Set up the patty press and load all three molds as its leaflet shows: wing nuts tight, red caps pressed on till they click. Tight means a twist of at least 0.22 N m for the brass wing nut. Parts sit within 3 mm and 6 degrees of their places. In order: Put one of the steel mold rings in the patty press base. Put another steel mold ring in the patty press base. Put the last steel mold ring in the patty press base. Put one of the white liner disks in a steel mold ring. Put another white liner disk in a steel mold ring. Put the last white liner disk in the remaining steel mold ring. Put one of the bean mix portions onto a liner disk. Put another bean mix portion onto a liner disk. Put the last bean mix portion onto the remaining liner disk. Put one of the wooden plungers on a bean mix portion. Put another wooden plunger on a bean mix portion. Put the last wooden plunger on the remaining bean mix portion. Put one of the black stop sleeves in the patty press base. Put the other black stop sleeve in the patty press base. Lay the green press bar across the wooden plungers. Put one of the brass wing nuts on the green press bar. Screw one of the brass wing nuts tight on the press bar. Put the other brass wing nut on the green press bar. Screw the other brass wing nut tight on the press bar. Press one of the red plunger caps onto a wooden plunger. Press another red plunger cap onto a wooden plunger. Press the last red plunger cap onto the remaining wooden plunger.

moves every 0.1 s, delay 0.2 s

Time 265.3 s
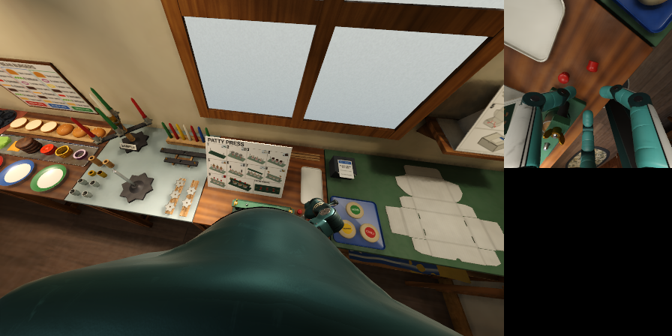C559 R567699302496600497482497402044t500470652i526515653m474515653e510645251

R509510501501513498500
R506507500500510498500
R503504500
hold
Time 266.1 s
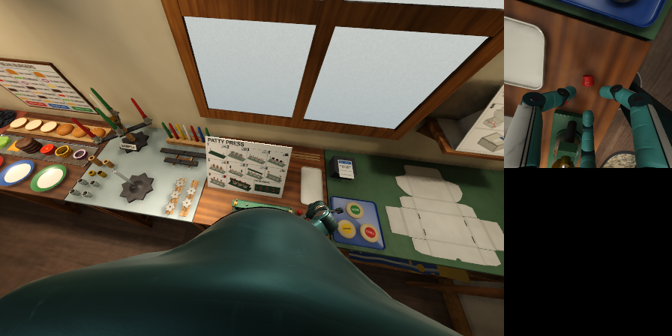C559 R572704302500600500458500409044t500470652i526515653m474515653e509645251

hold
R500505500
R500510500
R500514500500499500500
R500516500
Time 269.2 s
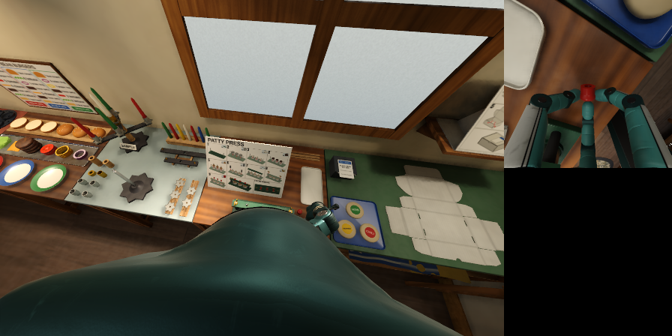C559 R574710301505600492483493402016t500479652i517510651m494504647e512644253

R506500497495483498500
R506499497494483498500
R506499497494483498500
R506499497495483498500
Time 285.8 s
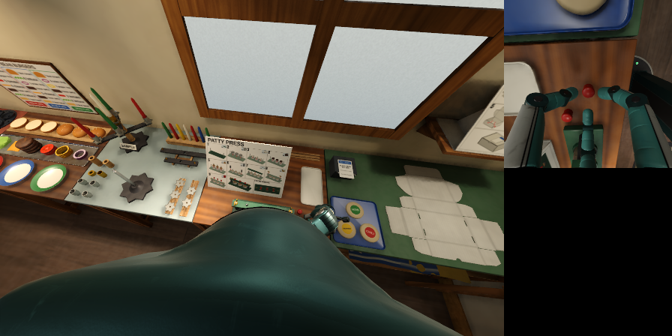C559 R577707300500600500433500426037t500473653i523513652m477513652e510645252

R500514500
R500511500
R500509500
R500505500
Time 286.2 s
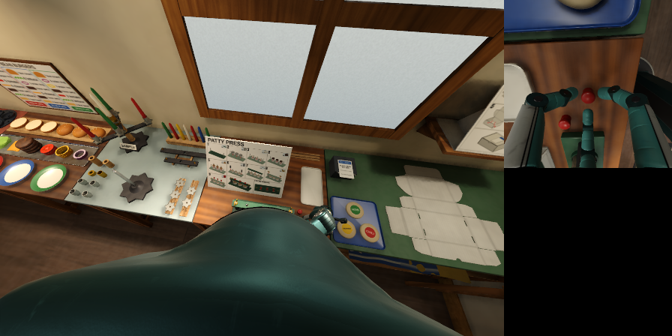C559 R577712300500600500433500425037t500473653i523513652m477513652e510644252

hold
hold
Rt500503500i498499500m502499500
Rt500505500i496498500m503498500
Rt500505500i496498500
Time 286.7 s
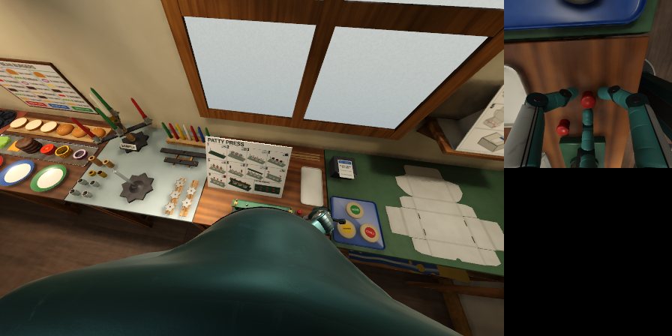C559 R577715300500600500433500426037t500473653i523513652m477513652e511644252

Rt500505500i496498500m504498500
Rt500505500i496497500m504498500
Rt500505500i496497500
Rt500505500i496497500m504498500
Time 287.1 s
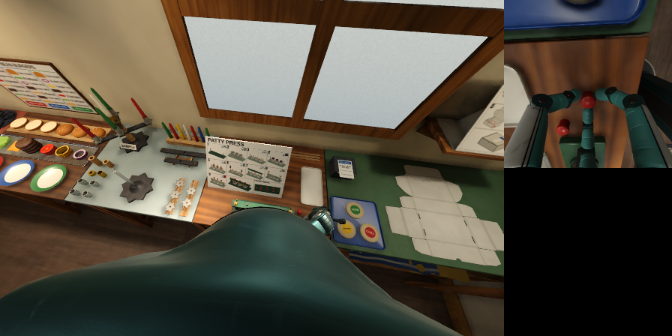C559 R577715300500600500433500426026t500480653i519511652m481511652e511644252

Rt500502499i497498499m502499499
Rt500506497i492495496m507496497
Rt500510494i487493492m512493493
Rt500511494i486492492m513492493
Rt500510495
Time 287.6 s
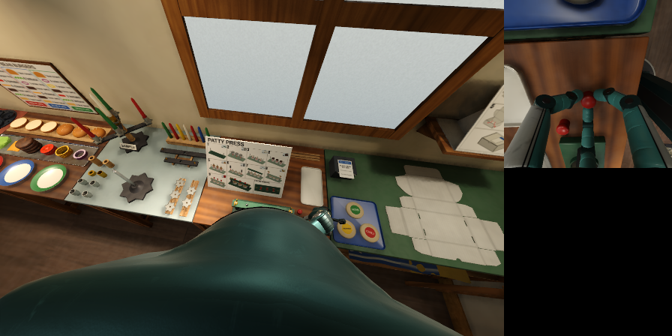C559 R577715300500600500433500426021t500483653i516509653m483510652e511644252

R499498500i487493493
R494488499500497500500
R487476498500494500500
R477467498500490500500
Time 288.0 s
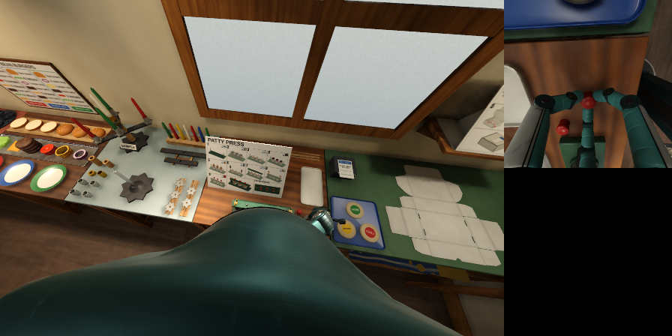C559 R577714300500600500433500426020t500483652i516509652m483510652e510644252

R468463497500486500500
R464462497500484501500
R463462499500483501500
R463463501499482501500
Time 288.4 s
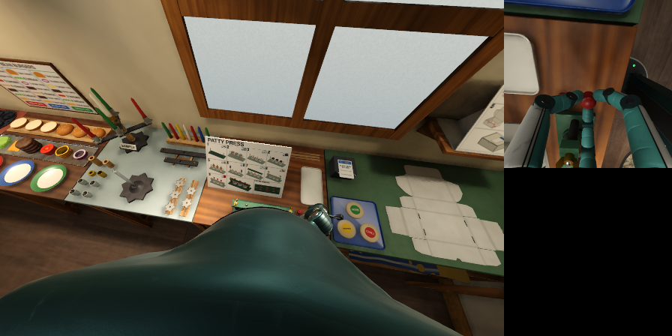C559 R566699299501600500448501415020t500483652i516509652m483510652e501645245

R462466502499482501500
R462476505500482501500
R462488508500481501500
R463496510500481501500
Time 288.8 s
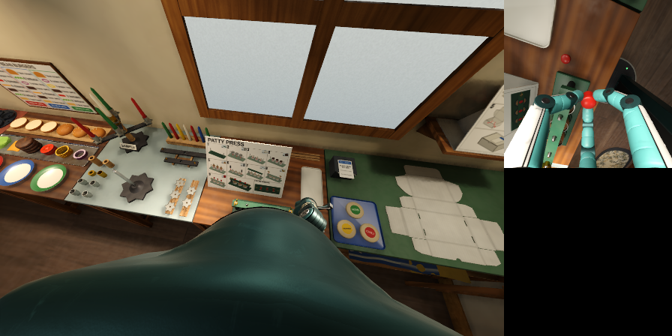C559 R551685299501600500469500405020t500483652i516509652m483510652e496644241

R463499513500482501500
R464501515500482501500
R465502517500482501500
R466503519500482501500
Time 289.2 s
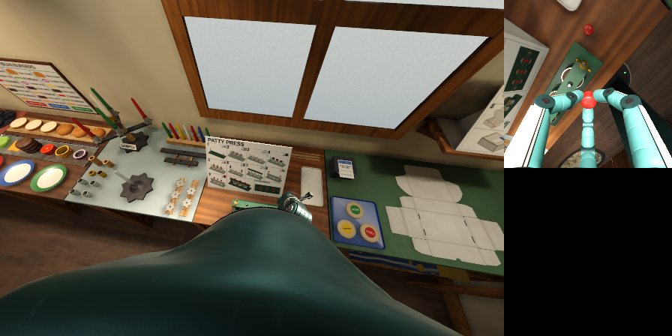C559 R533681304501600500500500400020t500483652i516509652m483510652e495644236

R468503520500483501500
R474502518500486501500
R481502513500489501500
R490501507501494501500
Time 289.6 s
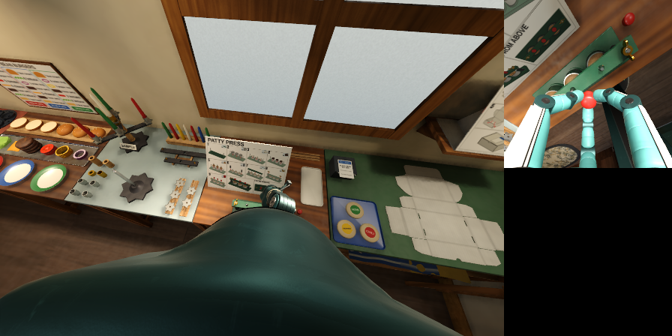C559 R520682311501600500524499403020t500483652i516509652m483510652e498644236

hold
R499500500
hold
R500500500
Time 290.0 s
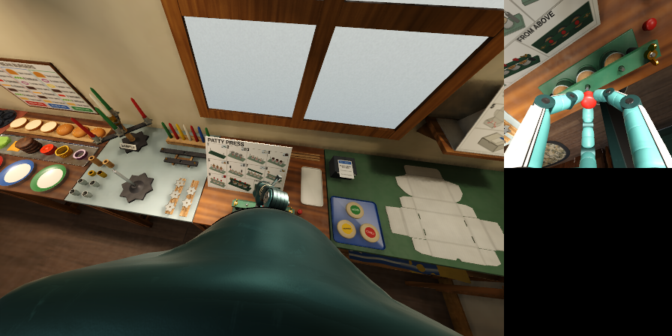C559 R514683314500600500534500406020t500483652i516509652m483510652e500644238

hold
hold
R500506500
R499512501
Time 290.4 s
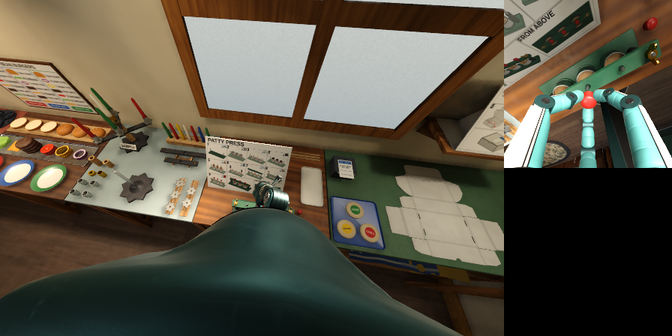C559 R514683315500600500534500406020t500483652i516509652m483510652e500644238

R499514501
R500513501
R500512500
R500511500
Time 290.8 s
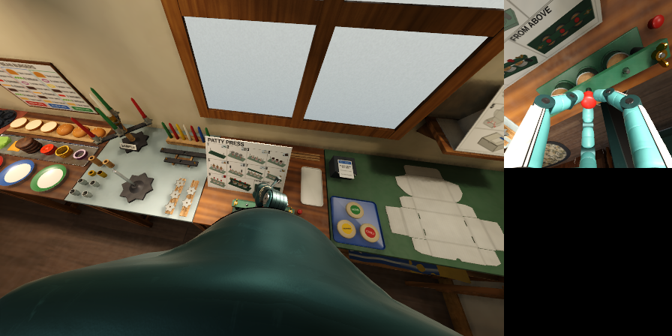C559 R514689315500600500534500406020t500483652i516509652m483510652e500644237

R500510500
R500508500
hold
hold
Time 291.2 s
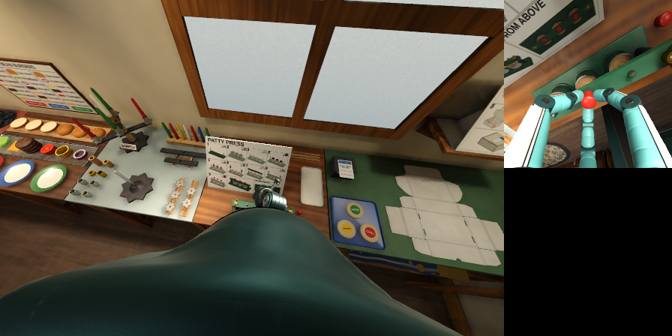C559 R514693315500600500534500406020t500483652i516509652m483510652e500644236

R500500500
R500497500
hold
hold
hold
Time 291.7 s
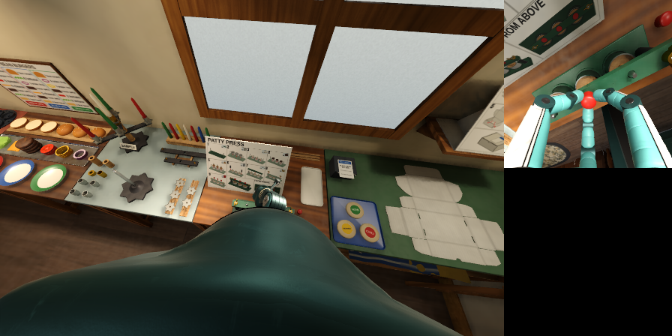C559 R514692315500600500534500406020t500483652i516509652m483510652e500644236

Rt500507497i490495495m510494495
Rt500502499i496498498m503498498
Rt500499500i501500500m499500500
Rt500499500m499501500
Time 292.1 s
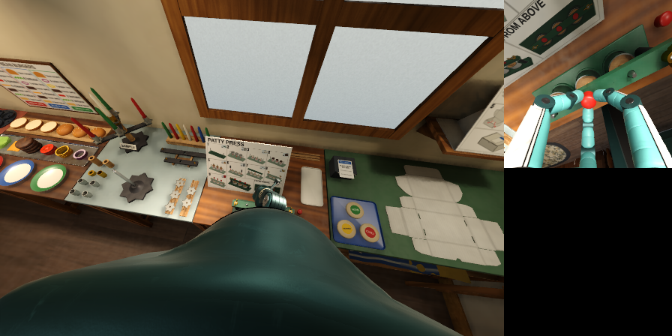C559 R514692315500600500534500406020t500483652i516509652m483510652e500644236

Rt500498500i501501500m499501500
Rt500498500i502501500m498501500
Rt500494500i505503500m495503500
Rt500494500
Rt500495500m497502500
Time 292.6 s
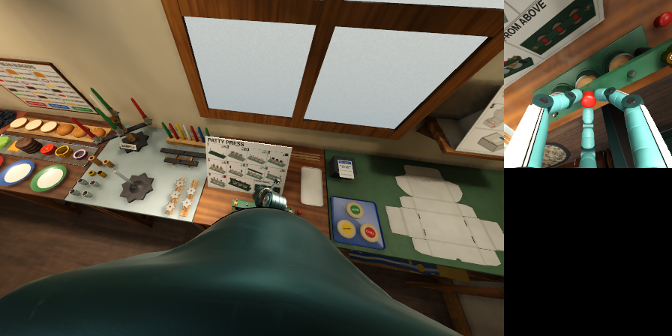C559 R514692315500600500534500406026t500480652i518511652m481511652e500644236

Ri502501500
R501498500
R505488500500499500500t500499500
R512478500500498500500
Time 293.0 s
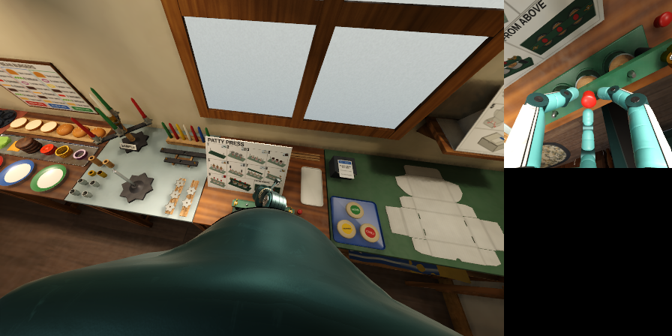C559 R514692315500600500534500406036t500474652i523513652m477513652e500644236

R527480500500496500500
R542487500499494500500
R550493500499493500500
R553497501500492500500
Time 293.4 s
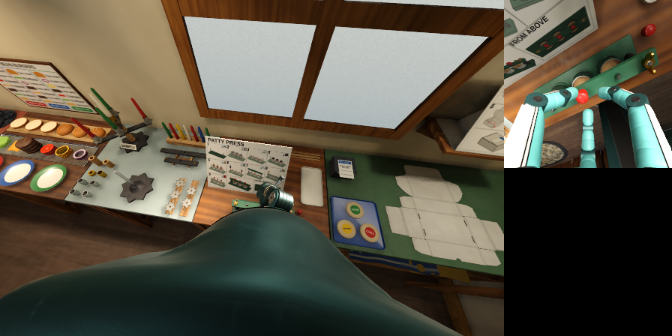C559 R520685315500600501537501407037t500473652i523513652m477513652e500645241

R553501500500492500500
R551504500499493499500
R546514500499494499500
R539525500500494500500
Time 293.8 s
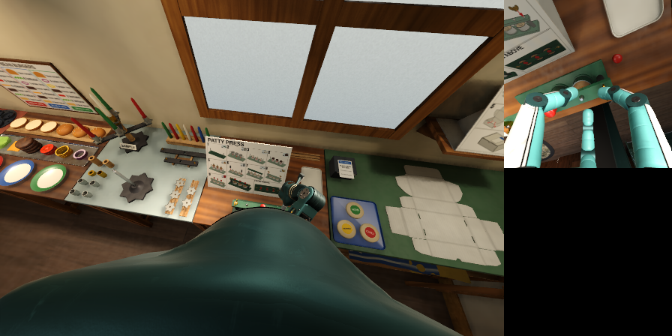C559 R546684315499600501549501413037t500473652i523513652m477513652e512644255

R528537500500496500500
R518543500500498499500
R510538500500498499500
R506528500
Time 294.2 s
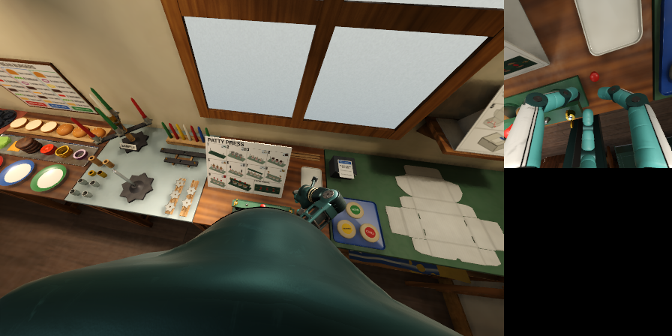C559 R561697315499600500555501416037t500473652i523513652m477513652e520642260

R503515499
R501504499500500499500
R499500500
hold
